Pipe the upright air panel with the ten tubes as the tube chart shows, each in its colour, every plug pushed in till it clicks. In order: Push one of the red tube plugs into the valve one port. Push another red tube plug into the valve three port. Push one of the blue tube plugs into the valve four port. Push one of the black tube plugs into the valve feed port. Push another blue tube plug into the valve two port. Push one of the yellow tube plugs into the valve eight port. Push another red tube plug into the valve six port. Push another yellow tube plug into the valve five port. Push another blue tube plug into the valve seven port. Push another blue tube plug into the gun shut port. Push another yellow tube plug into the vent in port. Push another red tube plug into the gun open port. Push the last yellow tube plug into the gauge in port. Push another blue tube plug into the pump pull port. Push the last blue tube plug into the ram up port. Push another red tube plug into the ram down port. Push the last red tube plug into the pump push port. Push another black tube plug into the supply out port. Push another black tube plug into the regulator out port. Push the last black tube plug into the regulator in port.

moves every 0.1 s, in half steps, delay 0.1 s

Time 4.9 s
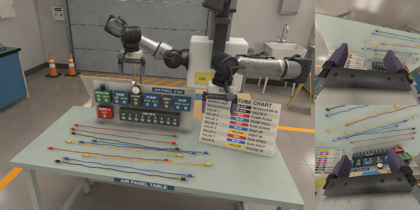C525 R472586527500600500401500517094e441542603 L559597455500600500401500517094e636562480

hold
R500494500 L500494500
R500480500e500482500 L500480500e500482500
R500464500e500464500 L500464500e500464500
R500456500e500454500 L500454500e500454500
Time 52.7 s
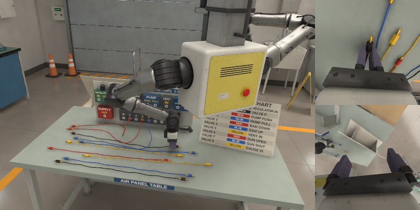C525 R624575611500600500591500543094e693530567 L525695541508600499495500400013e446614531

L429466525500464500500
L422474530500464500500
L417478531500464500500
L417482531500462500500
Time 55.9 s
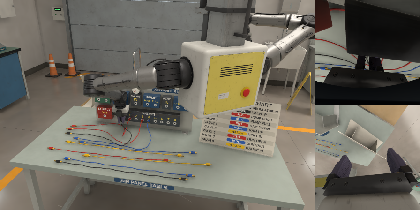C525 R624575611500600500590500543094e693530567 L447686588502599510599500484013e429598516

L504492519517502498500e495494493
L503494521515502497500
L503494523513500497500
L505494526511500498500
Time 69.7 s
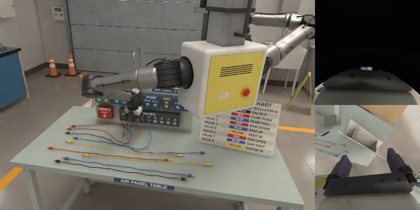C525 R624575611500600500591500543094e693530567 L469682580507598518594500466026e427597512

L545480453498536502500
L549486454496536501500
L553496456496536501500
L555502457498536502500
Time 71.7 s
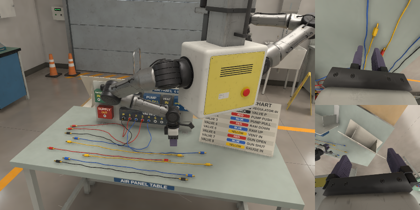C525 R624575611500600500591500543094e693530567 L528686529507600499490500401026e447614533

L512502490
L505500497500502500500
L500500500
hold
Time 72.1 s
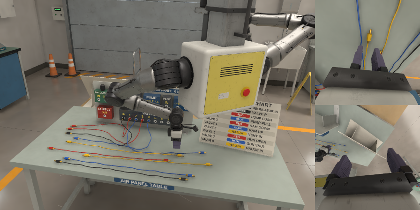C525 R624575611500600500591500543094e693530567 L532687526507600499483500401026e451616535

L498502500500500500496
L497514497
L497528497
L499542496500498500500
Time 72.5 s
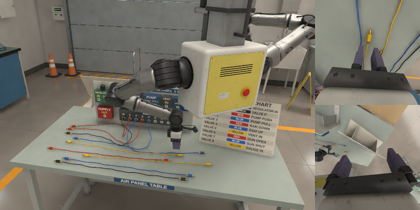C525 R624575611500600500591500543094e693530567 L531689526507600499483500401022e451616534

L498550498e502538466
L498548500e500538463
L498540498
L500528502
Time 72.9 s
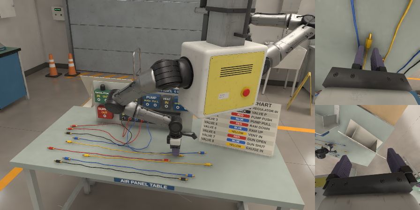C525 R624575611500600500591500543094e693530567 L531699526507600499484500401022e451623529

L500518502
L500512500
L498510498500500500478
L498510498
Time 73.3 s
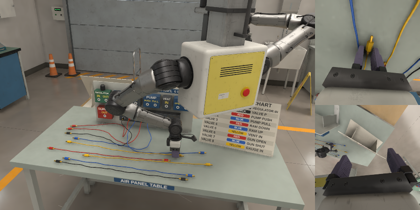C525 R624575611500600500591500543094e693530567 L531702526507600499484501401022e452625528

hold
hold
L500508498
hold
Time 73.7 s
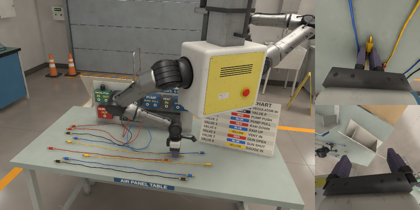C525 R624575611500600500591500543094e693530567 L531703526507600499484500401013e452625527

hold
hold
L500488500500490500500
L499468504500480500500
L498456510500470500500
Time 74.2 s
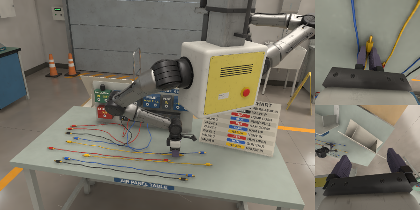C525 R624575611500600500591500543094e693530567 L531701526507600499489500401013e452625527

L497456516500464500500
L499464522500464500500
L499472531500464500500
L498480538500462500500
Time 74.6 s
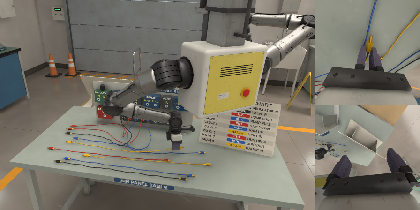C525 R624575611500600500591500543094e693530567 L530692531507600501518500402013e448624524

L497486540500462500500
L497490540500462500500e502498502
L498490538500462500500
L496490538500464500500
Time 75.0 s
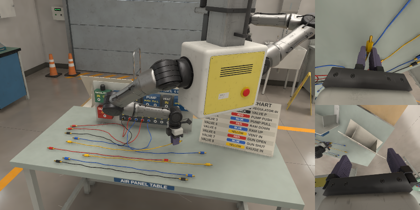C525 R624575611500600500591500543094e693530567 L530689539506600503542500409013e448624524

L496492538500464500500
L498492538502462500500
L498490538502462500500
L498490538500462500500
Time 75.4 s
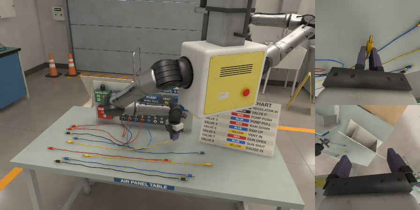C525 R624575611500600500591500543094e693530567 L529687547505600504566500425013e449625523

L498490538500464500500
L497490540500464500500
L499490543500462500500
L498494545500462500500
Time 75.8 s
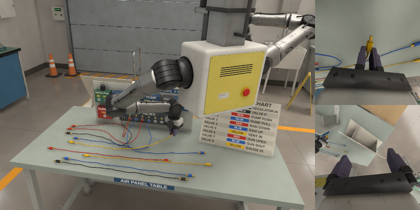C525 R624575611500600500591500543094e693530567 L528685557503600505586500450013e451627524

L500498547500464500500e515504516
L503502550502464500500
L505504550502466500500
L505506540500472500500
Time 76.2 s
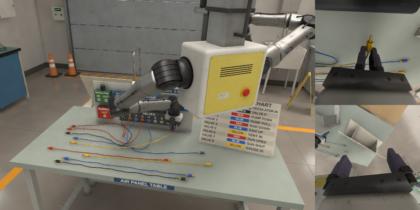C525 R624575611500600500591500543094e693530567 L528685566502600506596500472013e454628527

L504506530500482500500
L501504515500490500500
hold
L500500500
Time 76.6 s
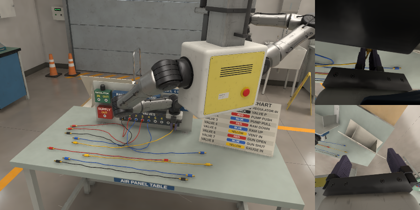C525 R624575611500600500591500543094e693530567 L529686571501600506599500484013e458630529

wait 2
L501500504
L504500509
L503498513502502500500
L503498513504502499500
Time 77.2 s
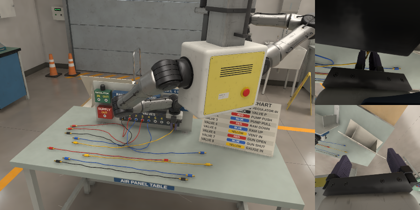C525 R624575611500600500591500543094e693530567 L529686572501600506599500483013e458630529

L501498513507500497500
L502498511513500499500
L501496515515500497500
L502494519515500497500
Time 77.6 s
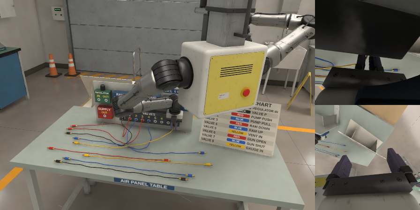C525 R624575611500600500590500543094e693530567 L530686574502599511598500483013e459630529

L503494521517500498500
L503496521515500497500
L505494526
L504494528506500499500
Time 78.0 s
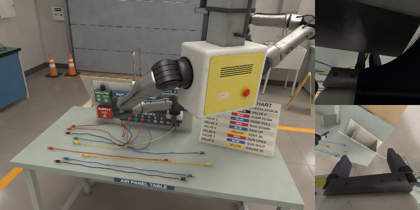C525 R624575611500600500590500543094e693530567 L530686576504598520598500483013e458630528

L504494530508500500500
hold
L503494521
hold
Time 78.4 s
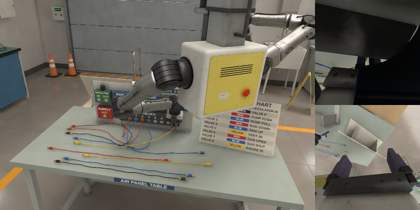C525 R624575611500600500590500543094e693530567 L530686577504598521598500482013e458630528

hold
L503494515500498498500
L502494511498498500513
L502494509498500500500
hold
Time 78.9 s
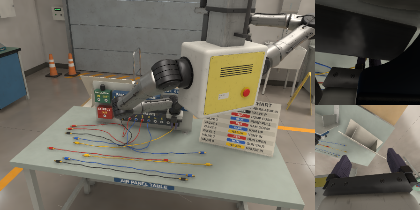C525 R624575611500600500591500543094e693530567 L531686577503598519599500483013e459630529

hold
L501494506
L498492491500508500500
L495488474498518502500e480484498
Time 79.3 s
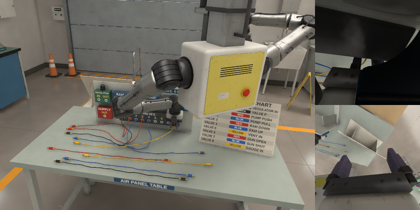C525 R624575611500600500591500543094e693530567 L531685577504598520598499482026e458630528

L492490455496528501500
L490492444496534501500
L486496442496536501500
L486498444496538501500
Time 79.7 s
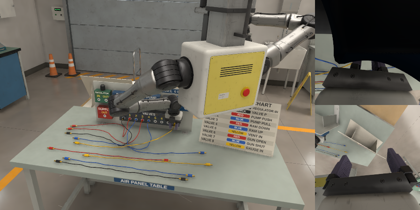C525 R624575611500600500591500543094e693530567 L529683569507598517594500465026e453627526

L486502446496536501500
L487504448498536502500
L487504450498536502500
L486504452498538502500e477478491
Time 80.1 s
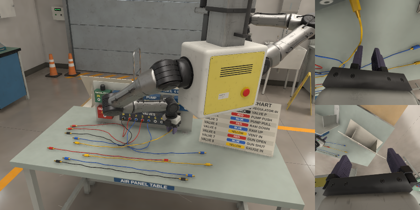C525 R624575611500600500591500543094e693530567 L526683557510599513580499440026e447624521

L486504452498538502500
L486504452497536503500
L486504452497536503500
L486504454497536503500
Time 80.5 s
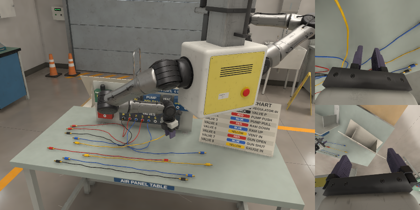C525 R624575611500600500591500543094e693530567 L523684547511599508560500420026e442620519

L484504451498536502500
L484504451498536502500
L485504449499536504500
L487504450499536504500
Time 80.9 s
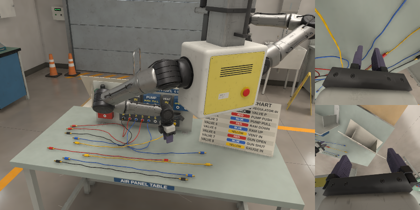C525 R624575611500600500591500543094e693530567 L519685535511599503533499406026e437616515

L485504447499536504500
L483504447500536502500
L483504447500536502500e488486491
L485504447499532504500e490490492
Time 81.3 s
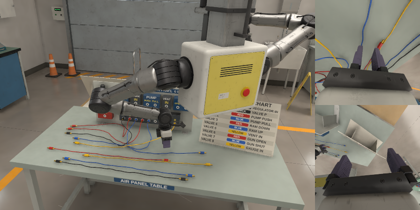C525 R624575611500600500591500543094e693530567 L516686525509600501509500400026e435615512

L489504459499526504500e493498486
L492502470500518502500e493502478
L493502484e495502485
L497502495500502500500e497502493
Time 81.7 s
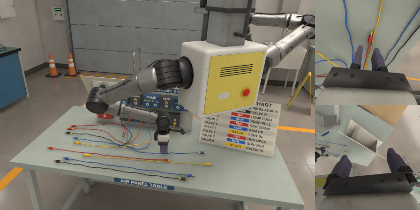C525 R624575611500600500591500543094e693530567 L514687516507600499489500401026e433614509

hold
hold
L509508498500498500496
L517520496500496500500
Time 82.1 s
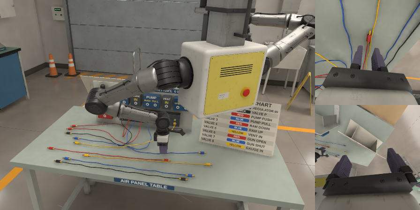C525 R624575611500600500591500543094e693530567 L513687515507600499488500401026e433614508

L519536496
L513548497500498500500
L507546497
L502538498
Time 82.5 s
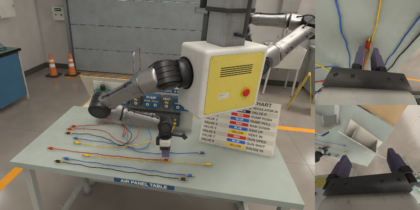C525 R624575611500600500591500543094e693530567 L517694514507600499490500400022e437620509

L500528500
L500518500
L501508504
L502502509
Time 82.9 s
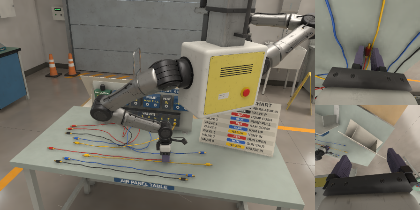C525 R624575611500600500591500543094e693530567 L517701514507600499491500400022e439623508

L500500516
L501500521
L502500519
L498500510
